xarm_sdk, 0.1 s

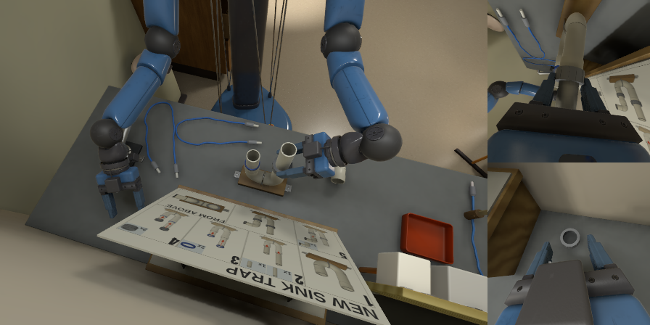R 701 -398 72, 77 4 -64, 5 -100 0, 70. L 628 38 187, -10 -76 -64, 99 -13 0, 50. Base. Camera 850 -79 767, -37 3 -93, 6 100 0
right.set_servo_cartesian([701.2, -398.3, 72.2, 179.6, -50.0, 3.3])
right.set_gripper_position(632)
left.set_servo_cartesian([628.2, 37.9, 187.4, 179.9, 50.1, 82.7])
left.set_gripper_position(449)
base.move(0.0, 0.0, 0.0)

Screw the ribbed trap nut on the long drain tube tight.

right.set_servo_cartesian([701.4, -398.7, 71.9, 179.6, -50.0, 3.3])
left.set_servo_cartesian([628.0, 37.2, 186.0, 179.9, 50.1, 71.8])
left.set_gripper_position(540)
base.move(-0.1, 0.0, 0.0)
